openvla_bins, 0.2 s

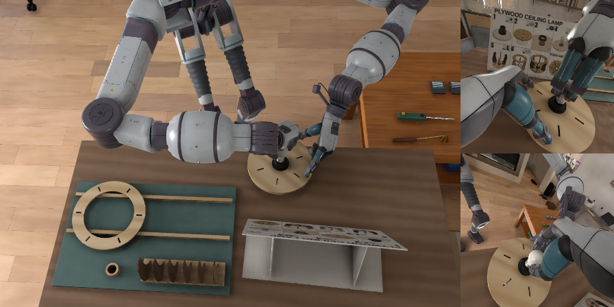R 162 -12 1454, 4 51 86, 70 -63 34, 35, tips 22 30 153, 34 85 154, 9 86 155. L 238 4 1511, -60 51 61, -20 -84 50, 85, tips 21 13 152, 22 -129 152, 8 -54 93. Base. Camera 1394, -4 -51 -86

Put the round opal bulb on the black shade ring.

129 131 131 127 130 127 43 128 128 128 128 128 128 128 128 128 128 128 128 128 128 128 181 128 128 128 128 128 128 128 128 128 128 128 128
